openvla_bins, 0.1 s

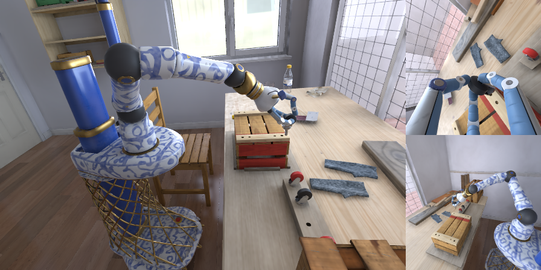R 306 -65 731, 83 50 24, -55 72 42, 19, tips 0 -15 145, 17 9 145, -16 9 145. Base. Camera 1333, -10 -87 -48

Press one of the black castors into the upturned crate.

129 116 143 128 127 127 8 128 128 128 128 128 128 128 128 128 128 128 128
